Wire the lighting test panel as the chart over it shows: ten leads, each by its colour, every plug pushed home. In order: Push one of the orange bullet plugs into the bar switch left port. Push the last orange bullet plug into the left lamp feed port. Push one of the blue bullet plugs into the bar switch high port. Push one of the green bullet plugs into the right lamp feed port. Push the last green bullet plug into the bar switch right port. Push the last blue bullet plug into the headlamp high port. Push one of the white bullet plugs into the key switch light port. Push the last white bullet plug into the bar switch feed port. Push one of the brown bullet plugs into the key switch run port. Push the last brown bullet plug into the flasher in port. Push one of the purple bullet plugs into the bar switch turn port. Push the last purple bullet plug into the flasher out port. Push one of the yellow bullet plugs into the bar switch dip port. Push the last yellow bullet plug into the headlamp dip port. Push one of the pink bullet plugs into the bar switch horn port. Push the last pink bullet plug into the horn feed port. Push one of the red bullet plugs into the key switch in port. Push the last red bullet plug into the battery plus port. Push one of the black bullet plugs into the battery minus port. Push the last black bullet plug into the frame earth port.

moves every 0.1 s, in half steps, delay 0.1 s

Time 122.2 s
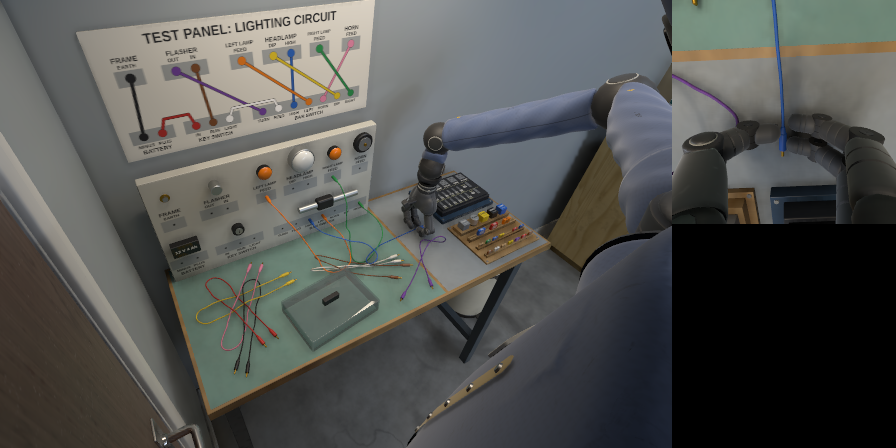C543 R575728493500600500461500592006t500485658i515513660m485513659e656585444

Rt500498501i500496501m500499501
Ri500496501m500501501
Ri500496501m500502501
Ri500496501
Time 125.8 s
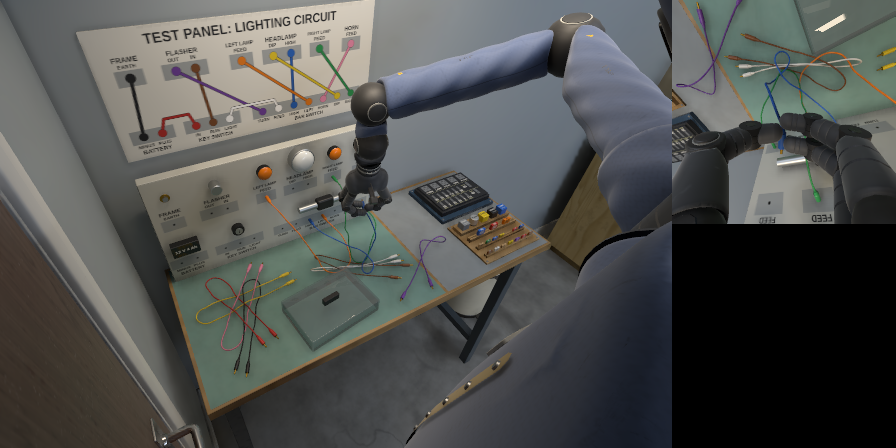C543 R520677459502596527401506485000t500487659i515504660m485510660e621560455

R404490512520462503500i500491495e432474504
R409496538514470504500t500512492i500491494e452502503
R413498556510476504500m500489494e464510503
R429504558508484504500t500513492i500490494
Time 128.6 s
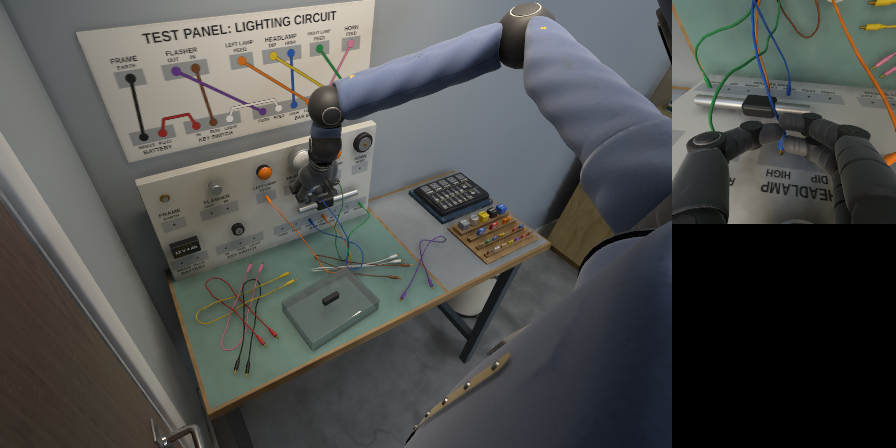C543 R486678477487590541412509454000t500488660i515503661m485510661e596557457

R496498504t500514491i500489493m500487494
R496498504m500487493
R496498504t500517488i500486490m500485491
Rt500520486i500484489m500483490
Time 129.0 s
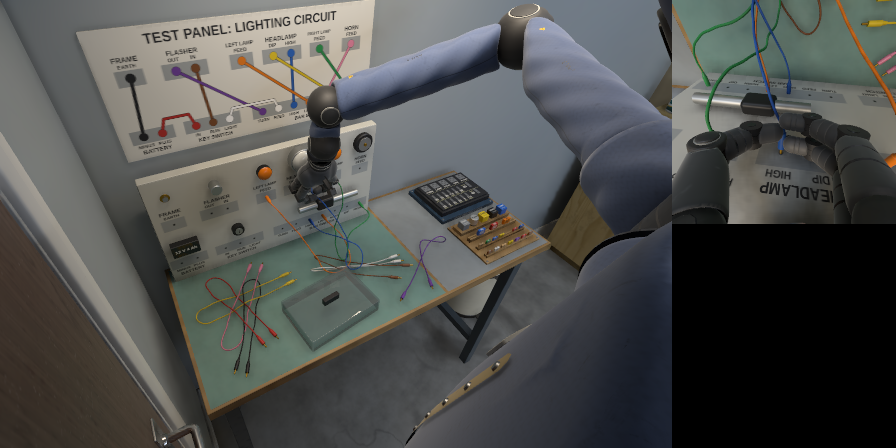C543 R486678478487590541412509453000t500487660i515504661m485510661e595557457

R496496502t500522484i500482487m500481488
Rt500524482i500481486m500479487
Rt500526479i500479484m500477485
R496496502502500502500
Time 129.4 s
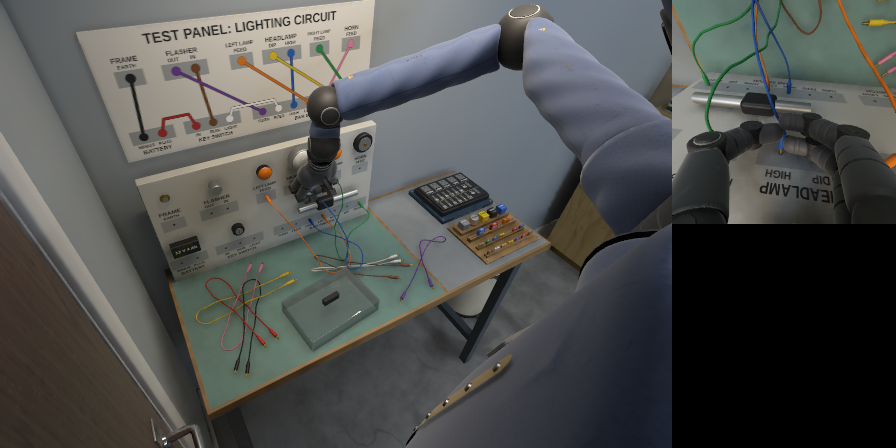C543 R486678478487590541412509453000t500488660i515503661m485510661e595558457

R496492500504500502500
R496488500506502504500
R496482500510504506500
R496476500512506506500
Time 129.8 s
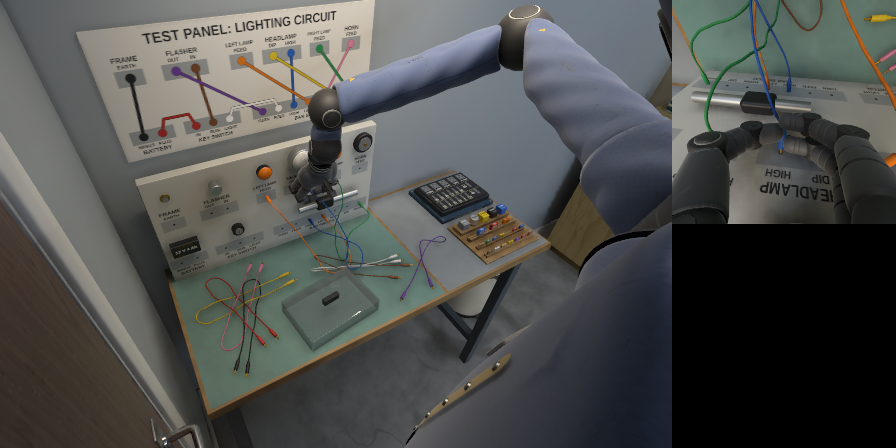C543 R486678478486588546411509455000t500488660i515503661m485510661e596558457

R492472502512508508500
R488474504512510506500
R486482508508510504500t500527478m500475483
R484488512504508502500e480494499
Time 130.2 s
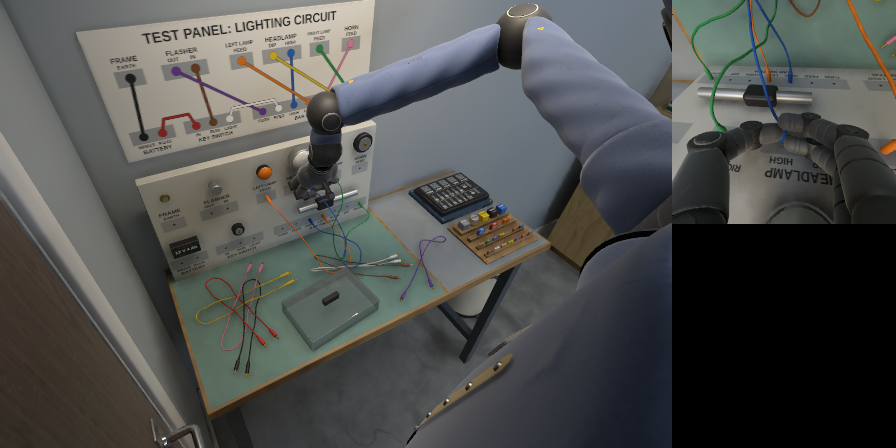C543 R485675479486584552409509461000t500487660i515502660m485511662e594557457

R482490518502508500500
R484492514502506500500
R484494514502504502500
hold
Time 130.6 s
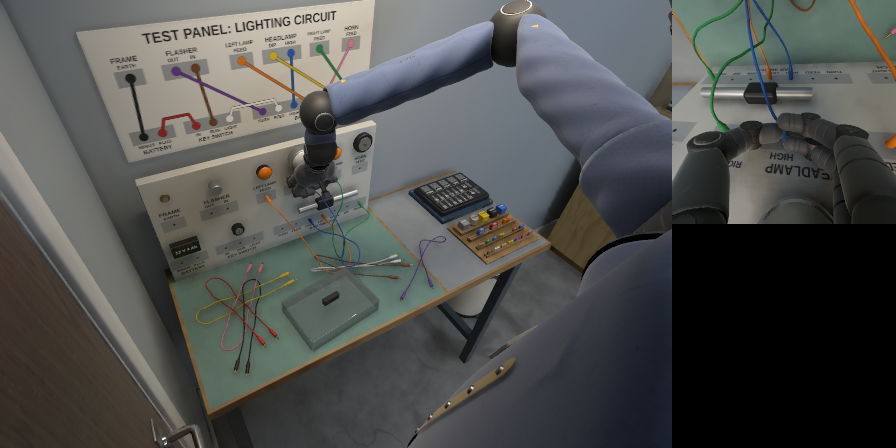C543 R485674480489584553407509465000t500488660i515502660m485503658e590556456

Ri500480486m500488492
hold
R486494510
R494496504
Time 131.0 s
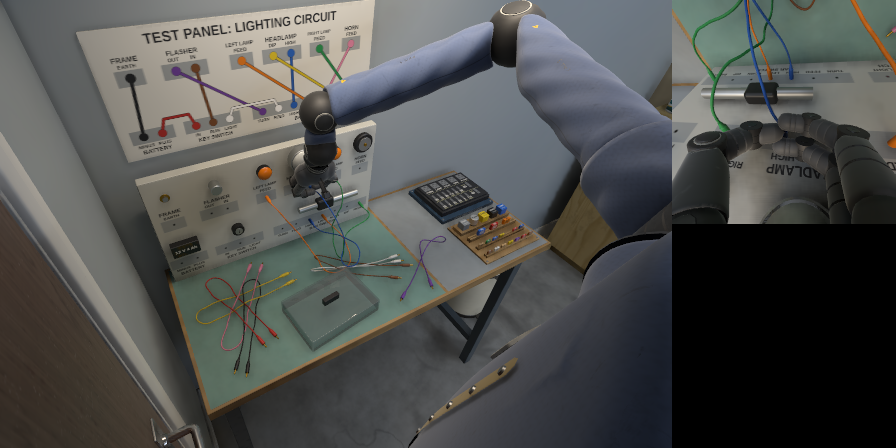C543 R485674480489584553406509466000t500488660i515502659m485498656e590556456

R500496498t500526480i500482488m500491493
R500496498t500516488i500492493m500500498
Rt500501496i500507499m500513503
Rt500493499i500515501m500519504
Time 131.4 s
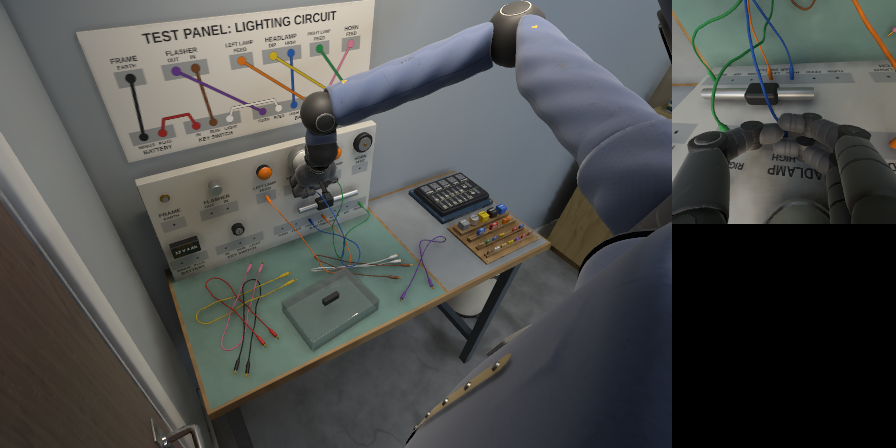C543 R485674480489584553406509466000t500488659i515505658m485501656e591556457

Rt500491500i500515502
Ri500513502
Rt500497500i500504501m500504501
hold
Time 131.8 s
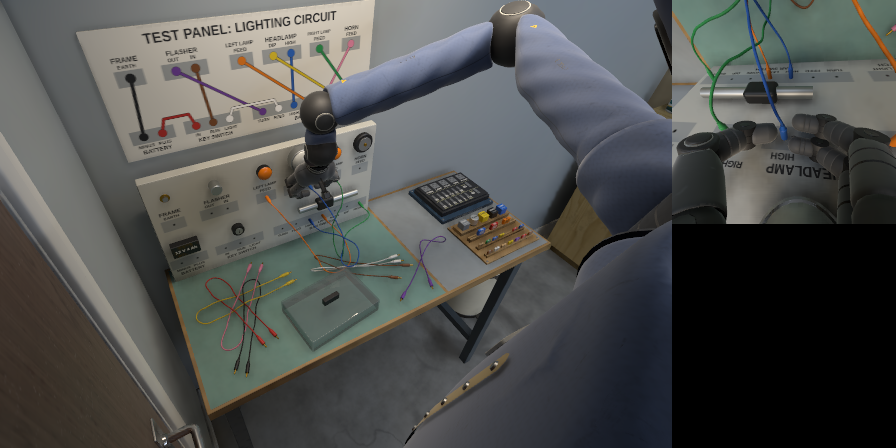C543 R485674480488584554406509466016t500480659i515520660m485517660e591556457

R502496494t500501500i500498500
R502490490
R506482484498500500500
R515472472496500498500
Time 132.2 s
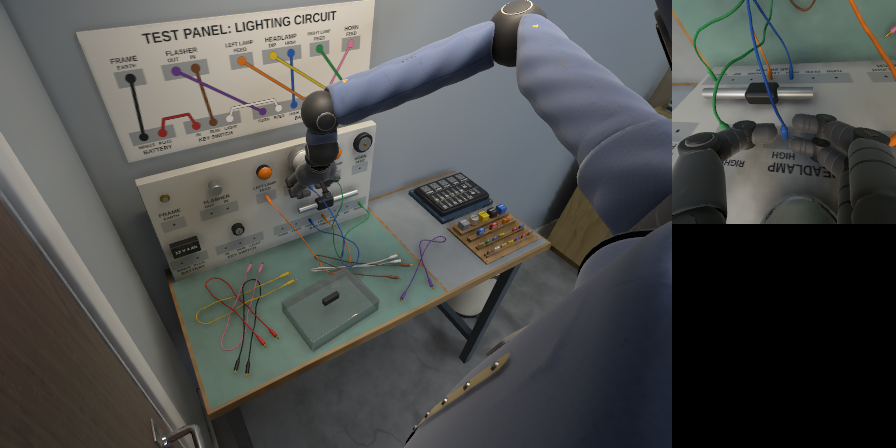C543 R486673478488584553406508466014t500481659i515518660m485518660e592555456

R533468465490500494500
R557474465482502492500e544470497
R579490468478510493500e546454493
R591512470478522493500e544476495
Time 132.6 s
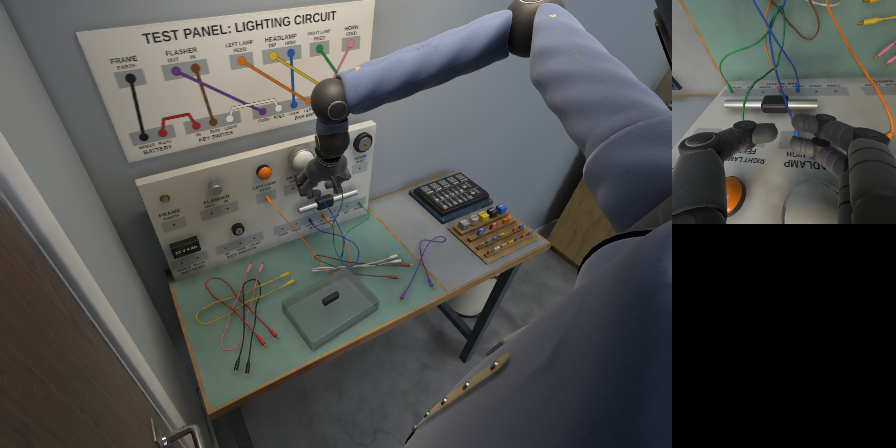C543 R498668471493590544406508468014t500481659i515518660m485518660e600547455

R593538466478536495500e540512501
R589558460478554499500e520508501
R581572460480566501500e508514502
R575584474480576505500e530548505
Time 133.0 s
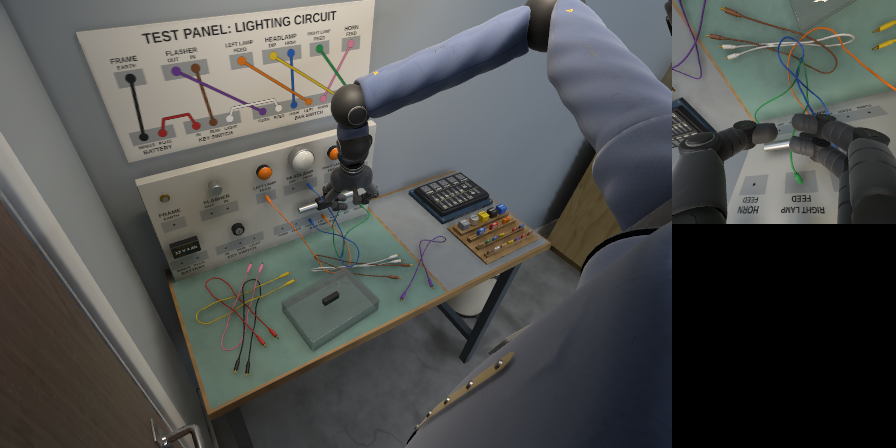C543 R516678464505595531400507497014t500481659i515518660m485518660e605548455

R576590488478582509500e554568505
R578594500478586513500e576574500
R578596500482586516500e592578494
R578592492487584520500e606576485
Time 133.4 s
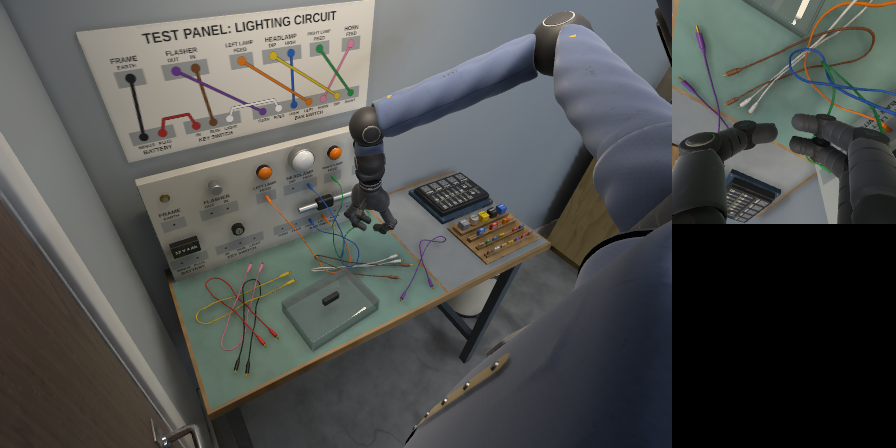C543 R535702462510599508423503564014t500481659i515518660m485518660e621564455

R570582486490574518500e609572479
R556572485494554514500
R536558487498534510500
R514534494500516506500
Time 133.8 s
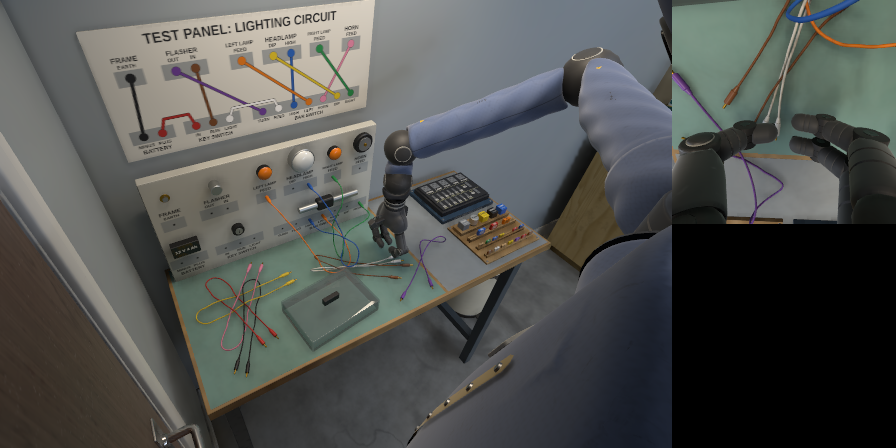C543 R547718459502600500455501589014t500481659i515518660m485518660e636575452

R502520496
R498506498
R500500498
hold
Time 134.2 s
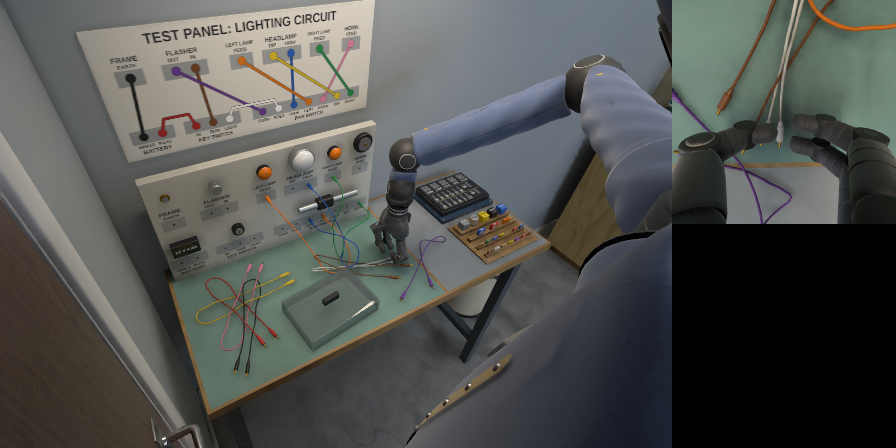C543 R547722459500600500459500591014t500481659i515518660m485518660e639579451

hold
R488498496516500508500
R476502495528500513500
R478510493524500511500
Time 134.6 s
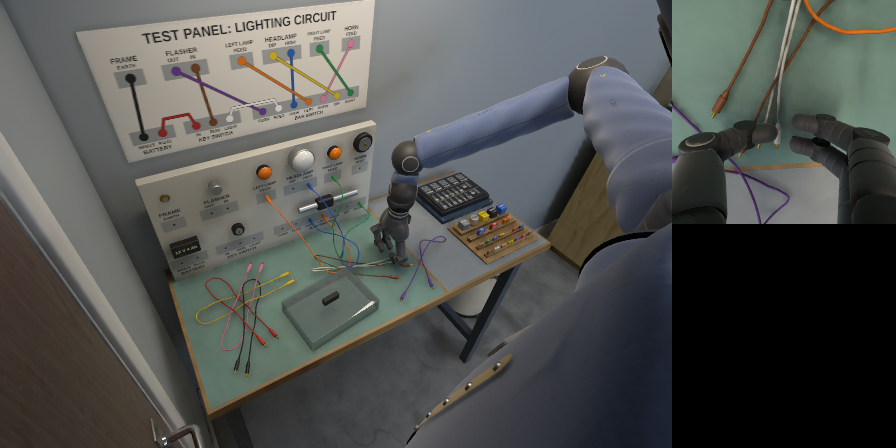C543 R546723459497600508459492591014t500481659i515518660m485518660e641579450

R486516496516500508500
R492514500
R492506504
R486500516
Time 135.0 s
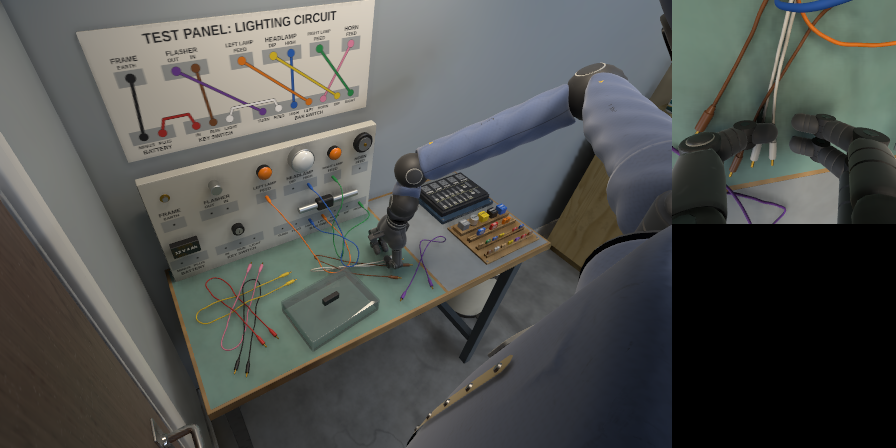C543 R543726459493598517459481589014t500481659i515518660m485518660e641582450

R483498524
R483496526e486498504
R485492524e486494504
R496484514496500498500
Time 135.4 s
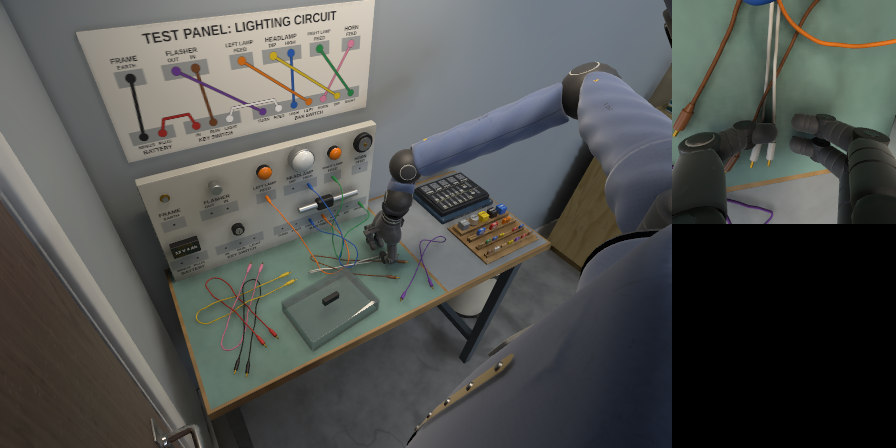C543 R539726466492598517460481590014t500481659i515518660m485518660e638582451

R512478500490498494500
R526478497480498491500
R530486499474500489500
R518492500482502492500
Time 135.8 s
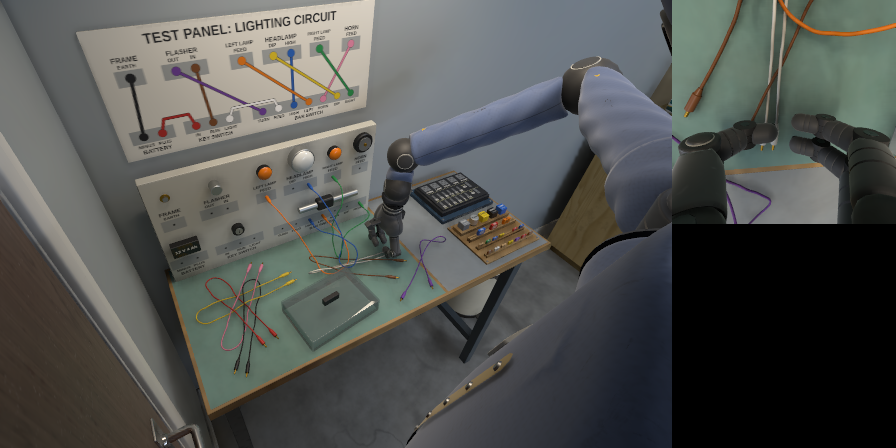C543 R543722466497600506458493591014t500481659i515518660m485518660e638580451

hold
R500496498498500498500
hold
hold
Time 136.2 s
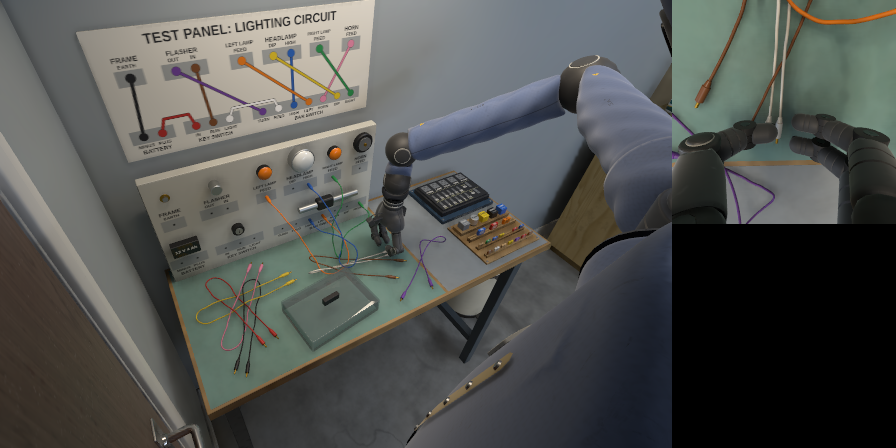C543 R545722466500600500459500591014t500481659i515518660m485518660e637579452

hold
hold
hold
R500498496
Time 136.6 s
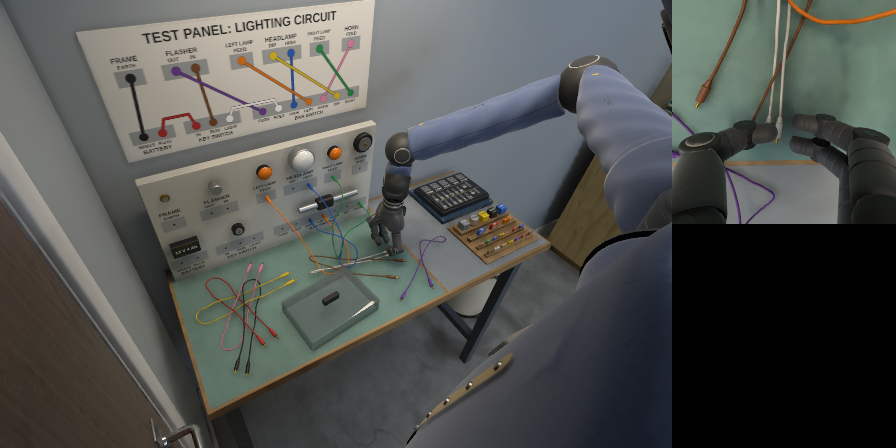C543 R545722466500600500459500591014t500481659i515518660m485518660e637579452

hold
hold
R500496498
hold
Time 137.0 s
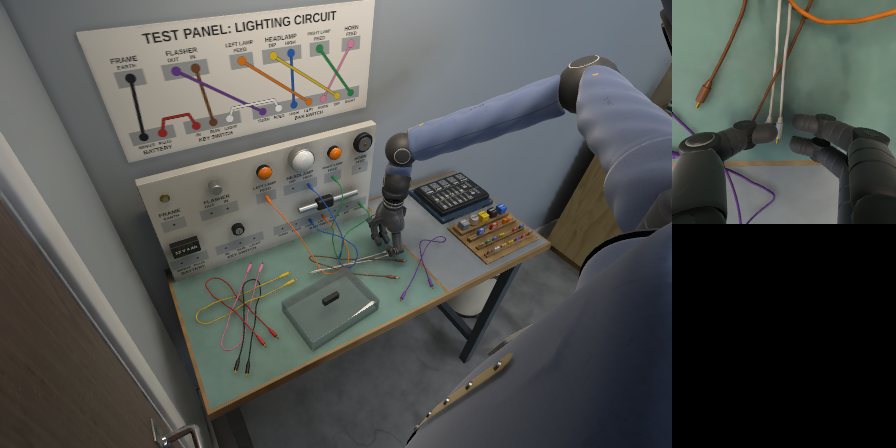C543 R545722466500600500459500591014t500481659i515518660m485518660e637579452

hold
R498504492502508500500
R496512486500516500500
R498518488500512500500
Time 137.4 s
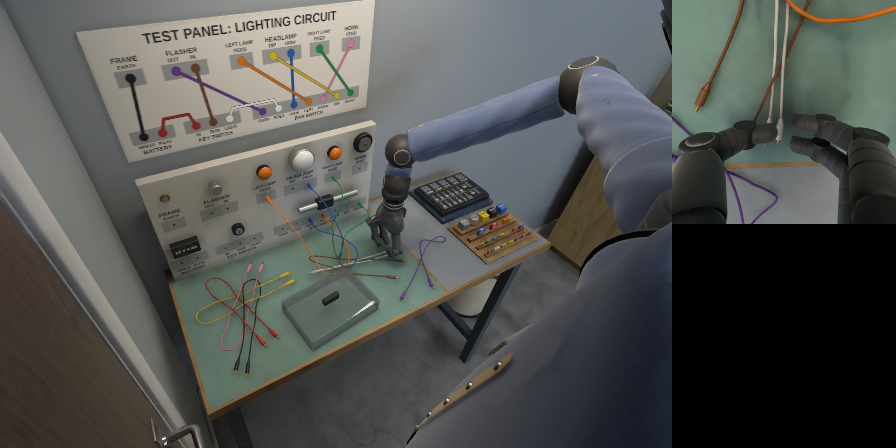C543 R544724465500600500464500593014t500481659i515518660m485518660e636580452

R500520494e488508502
R502516496500502500500e490504502
R500516496e496512500
R500516498t500496504
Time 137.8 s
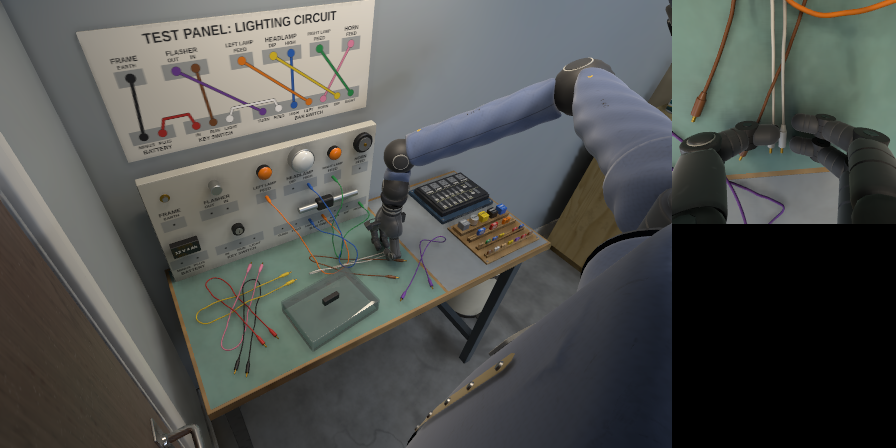C543 R544726464500600500466500594011t500485654i515518660m485518660e635581452

Rt500497505i500496500m500497500
R500514498t500499505i500495500m500495500
Ri500495500m500495500
Ri500495500m500495500
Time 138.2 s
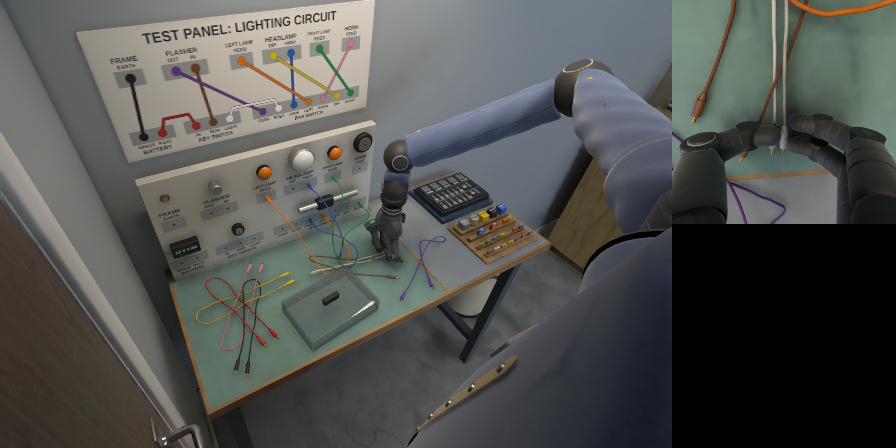C543 R544727464500600499466501594006t500486653i515514660m485514660e634581452

Rt500498506i500495500m500495500
Ri500495500m500495500
Rt500497507i500496500m500499500
Rt500498507
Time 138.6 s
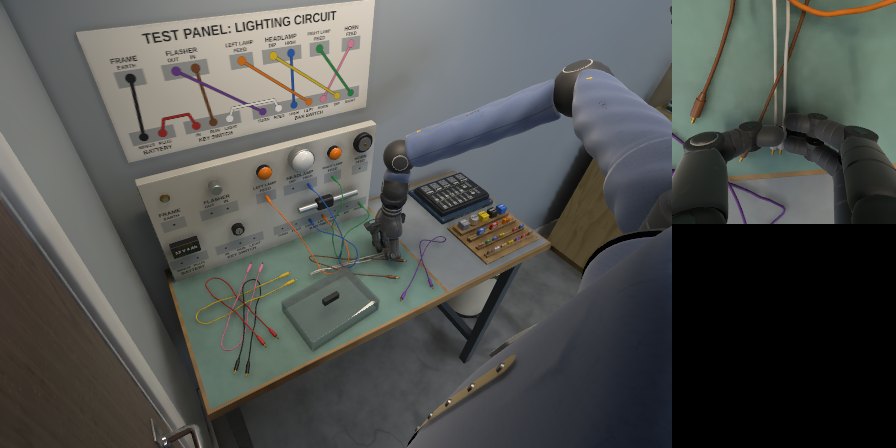C543 R544727464500600499466501594000t500489652i515509660m485510661e634582452

Rt500498506i500495500m500500499
Rt500498506
Rt500498507
Rt500498506
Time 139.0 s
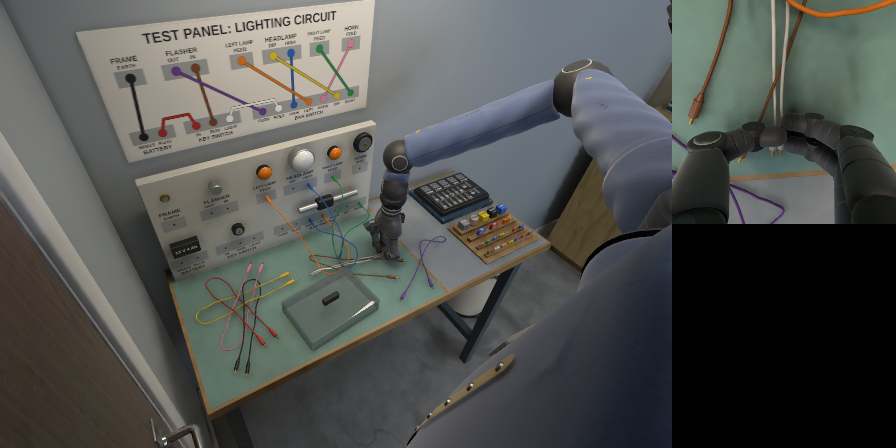C543 R544727464500600500466500594000t500492652i515506661m485511660e634582452

hold
R502512498t500498506
Ri500496499
hold
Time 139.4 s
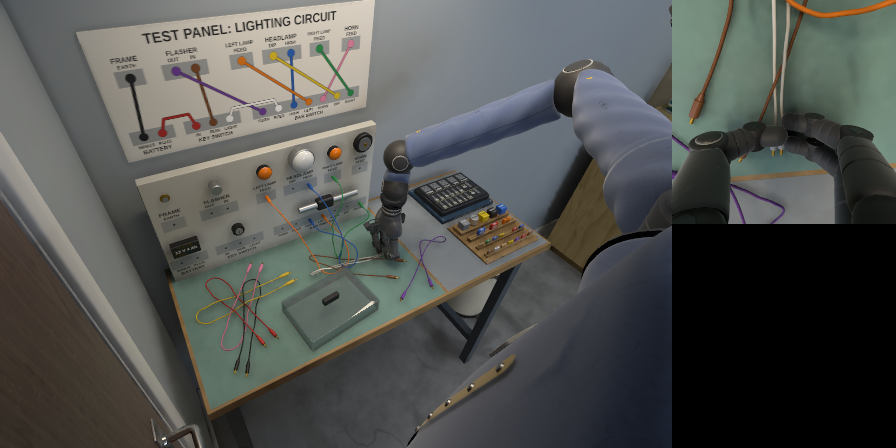C543 R544727464500600500466500594000t500493653i515506661m485511660e635582452

Rt500496504i500495497m500497498
hold
Ri500496497m500498499
R502508496t500494506i500502499m500501500
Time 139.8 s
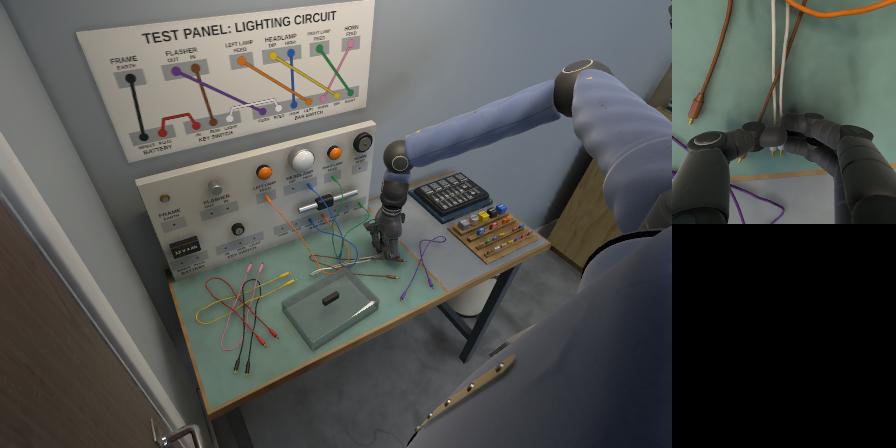C543 R544727464500600500467500594000t500492652i515505660m485510659e634582452

R502502496t500491506i500509499m500505500
R502494496t500489507i500512500m500507501
R502488496t500489507
R502486496t500490506
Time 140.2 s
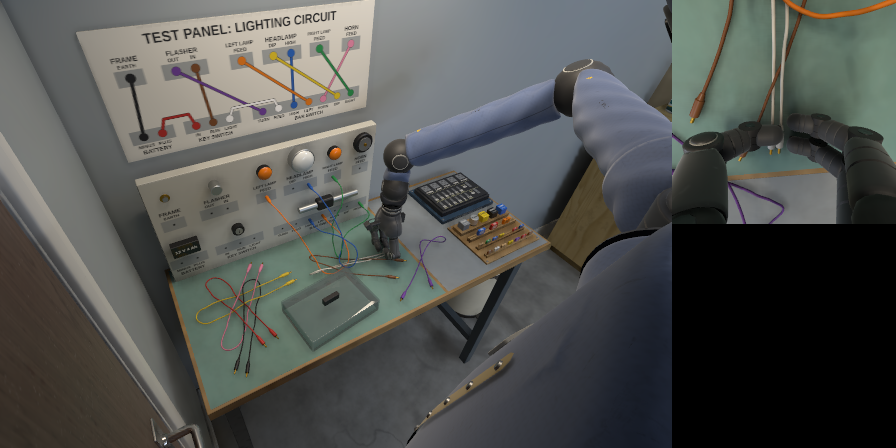C543 R544726464500600500466500594007t500486656i515515660m485516660e635581452

R502488496t500493504
R502492496t500495502
R500494496t500501499
Rt500503498
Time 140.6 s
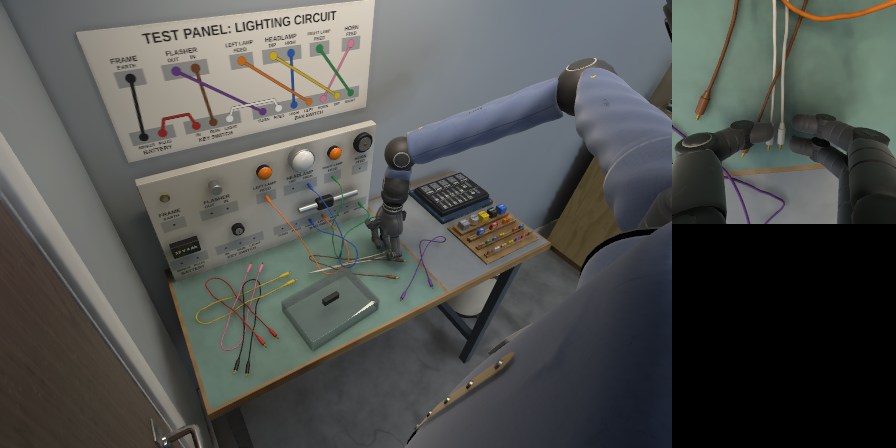C543 R544724464500600500466500594018t500477660i515518660m485517660e636580452

hold
hold
Rt500501500
hold
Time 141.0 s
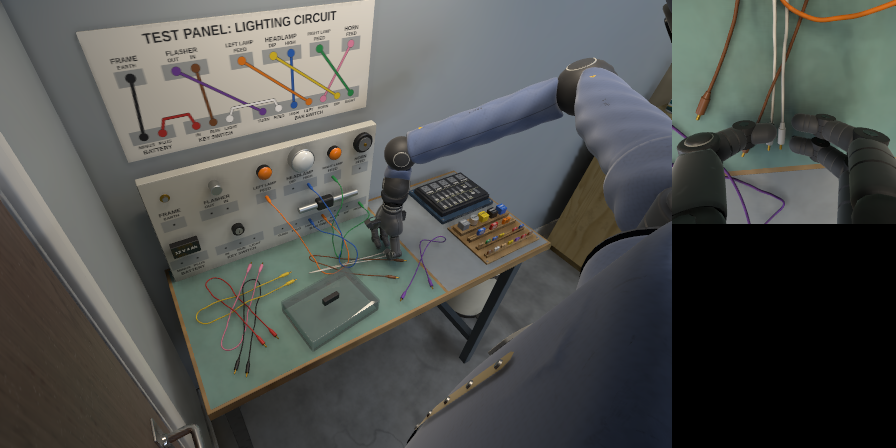C543 R544724464500600500466500594015t500480659i515518660m485517660e636580452

R500498496
R500498494
R500504494
R500512496
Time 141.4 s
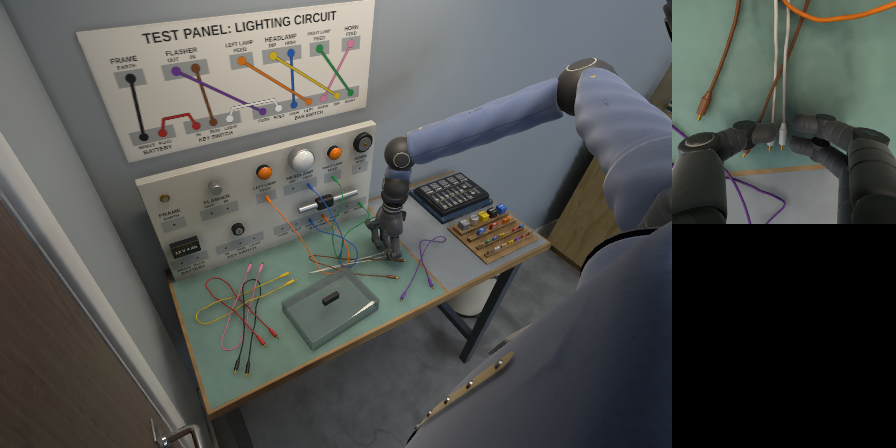C543 R544724464500600500466500594014t500481659i515518660m485517660e636581452

R500516496
R500516498
R500516498
R500514498t500495506
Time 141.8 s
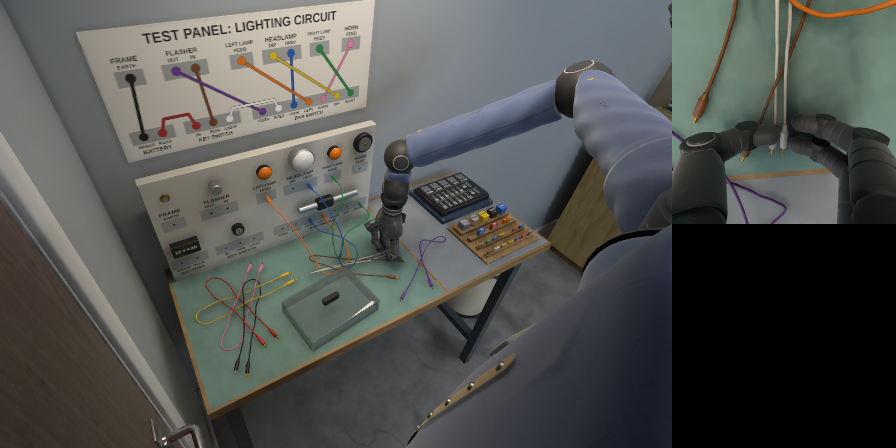C543 R544726463500600500466500594010t500485654i515518660m485517660e635582452

R500514498502502500500t500499506i500495500m500495500
Rt500499505
Ri500495500m500495500
Rt500497506i500495500m500495500
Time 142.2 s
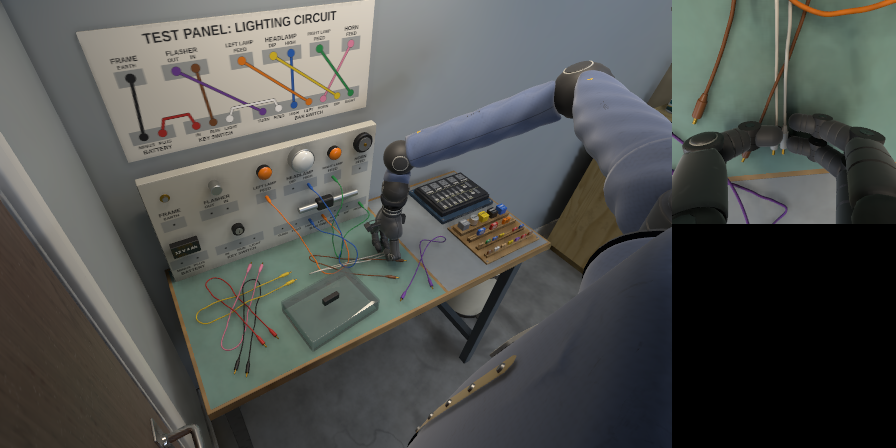C543 R544727464501600500467500594003t500488652i515513660m485513660e635582452

Ri500495500m500498500
Rt500497507i500495500m500500499
Rt500498506i500496500m500501499
Rt500498506i500494500
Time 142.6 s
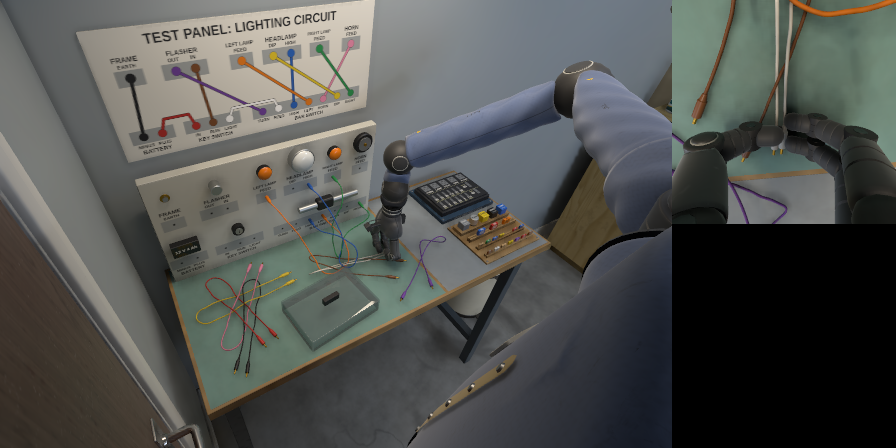C543 R544727464501600500467500594000t500489653i515509661m485512660e635582452

Rt500498506i500494499
Rt500498506
Rt500498506m500499500
Rm500499500
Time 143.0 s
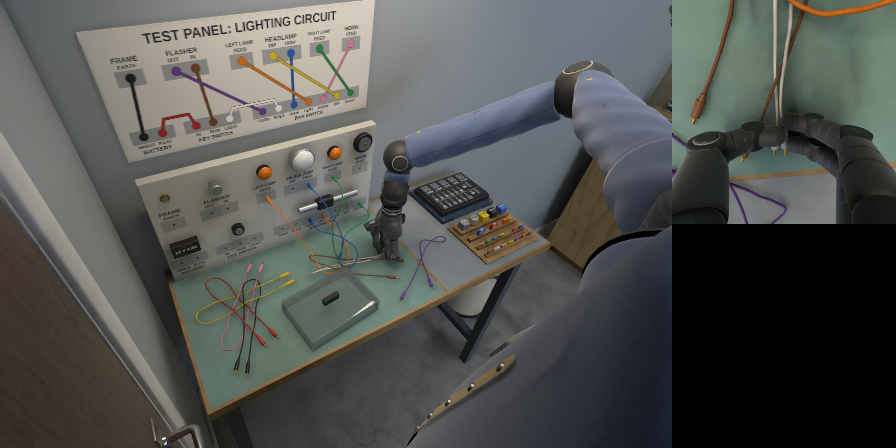C543 R544727464501600500467500594000t500491653i515506661m485514661e635582452

Rt500498506
Rt500498506
Rt500498506
Rt500498506
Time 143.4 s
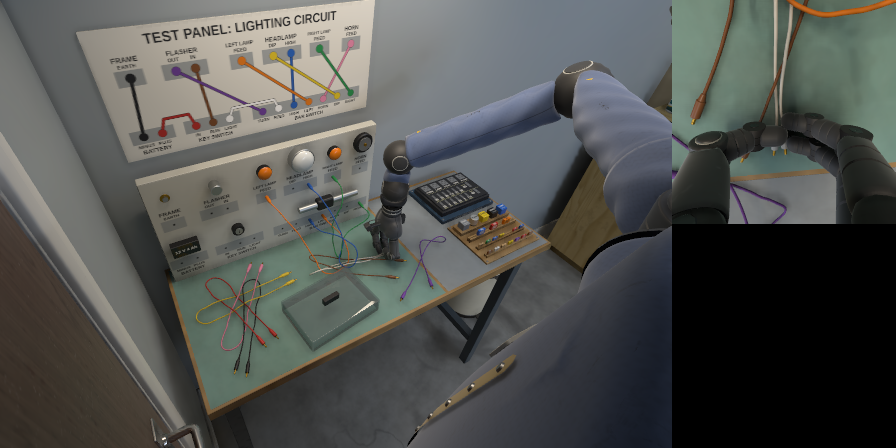C543 R544727464500600500467500594000t500493653i515506661m485514661e635582452

R502512496t500498506
hold
hold
R502510498t500485507i500514498m500504499
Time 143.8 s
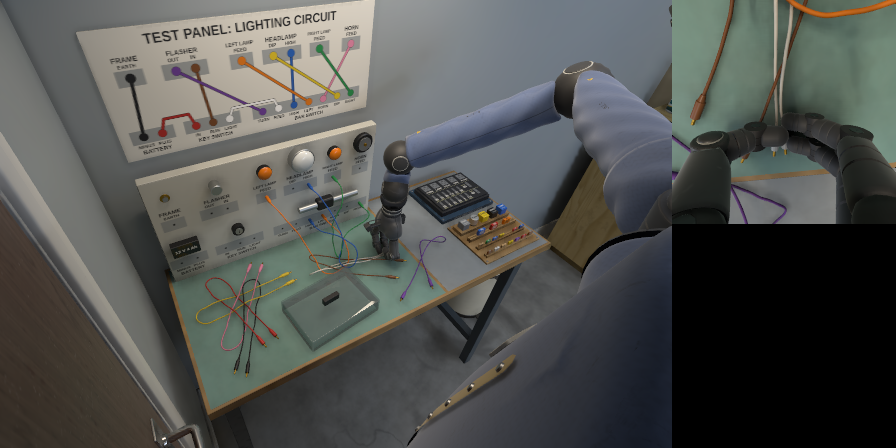C543 R544727464500600501467500594000t500494653i515506661m485514661e635582452

R502504498t500482508i500516498
R502490496t500481509i500513499m500504499e504492500
R502476494t500483509i500503501m500501500e506484500
R502468494t500488506
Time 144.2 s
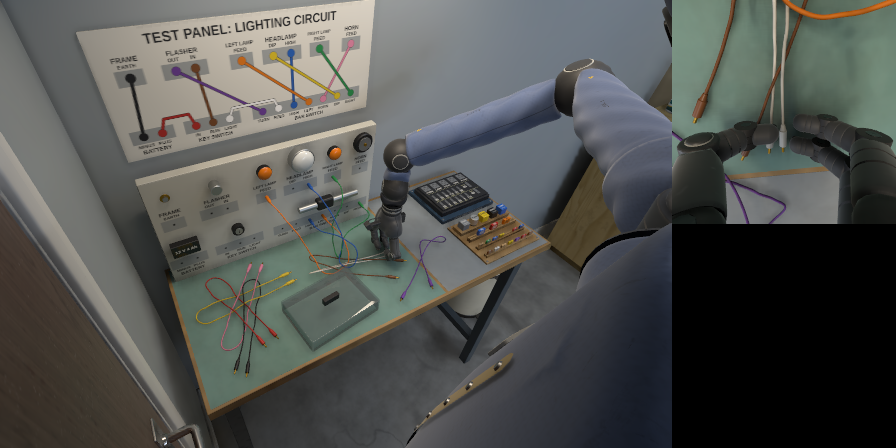C543 R544725464500600500467500594017t500479658i515520659m485518660e635581452

R500464496t500496502
R498474498t500506498
Rt500509497i500499500
Rt500507497
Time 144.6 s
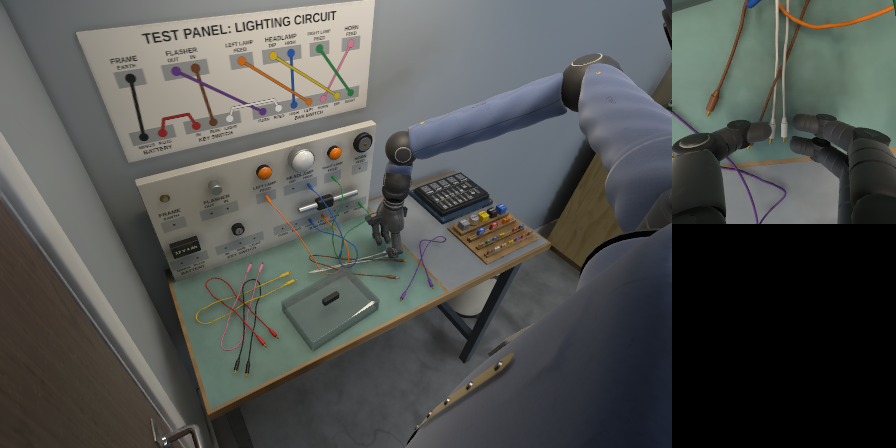C543 R544720464500600500467500594018t500477660i515518660m485518660e637578452

hold
R500498496
hold
hold
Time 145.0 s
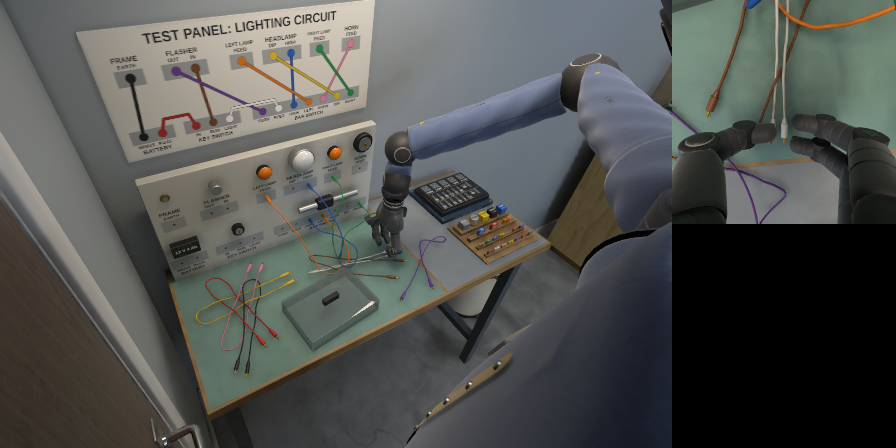C543 R544720464500600500467500594015t500480659i515518660m485518660e637578452

hold
hold
hold
hold
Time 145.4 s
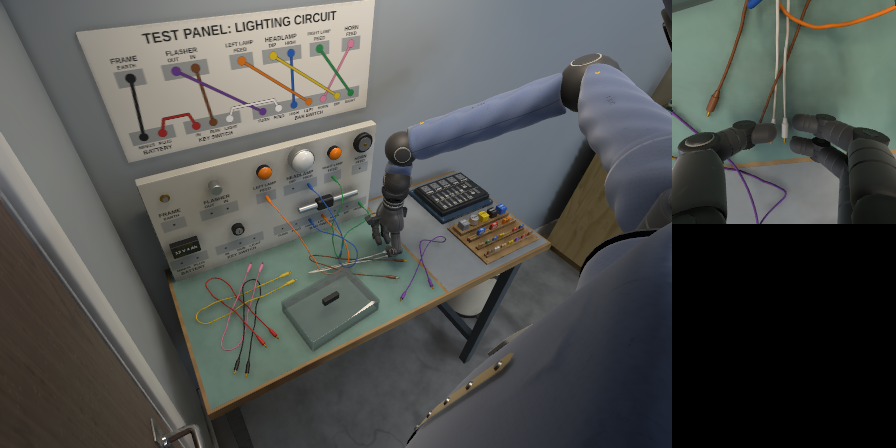C543 R544720464500600500467500594015t500480659i515518660m485518660e637578452

R504498498502478502500t500496500i500504500m500504500
R508498498506452502500t500492500i500509500m500509500
R510498498508436504500m500508500e522494493
R510500500508426506500e528492491
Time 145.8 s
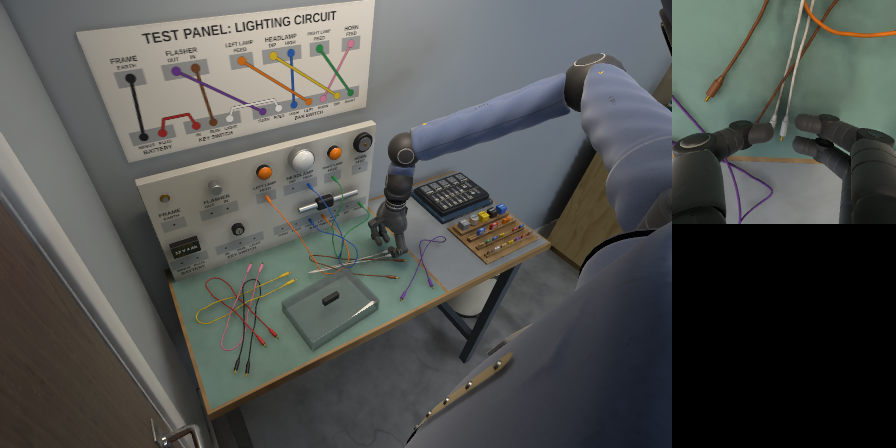C543 R545720464499600503445497584026t500475659i515523660m485523660e639578451

R512500502506422508500e536488489
R514500502506422508500
R514500502504420508500
R512500502504420510500e540498485
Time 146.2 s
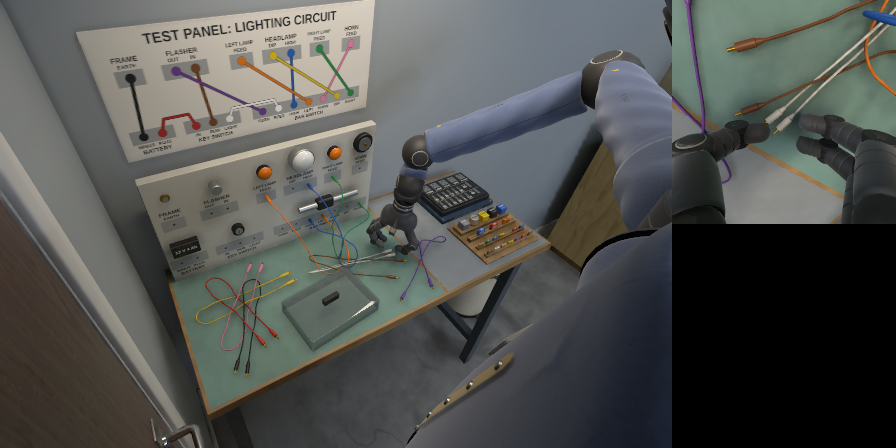C543 R548721465490599503405489530032t500472659i515527660m485526660e648575448

R512498502502420510500e534492487
R512500502500424510500e522494491
R508508500500444508500e514514494
R504516498500468504500e508526496
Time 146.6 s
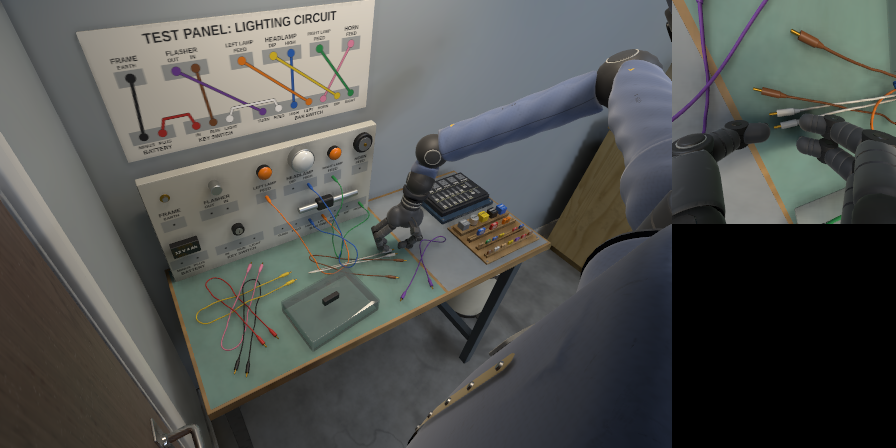C543 R551722465483598497403482481032t500472659i515527660m485526660e652574446

R498518496500486502500e498524500
R490516492500496500500
R484506490
R478498489500500500500
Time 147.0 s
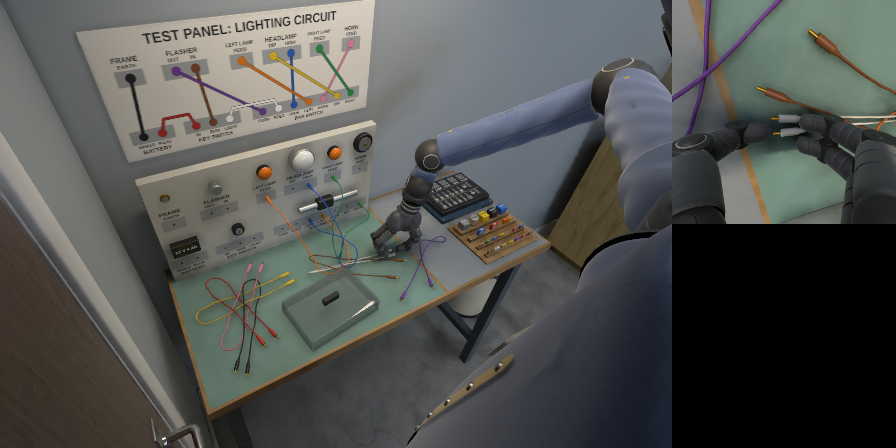C543 R549726464482598495406481471032t500472659i515527660m485526660e652578446

R474498489
R472498493
R472496499
R474496505
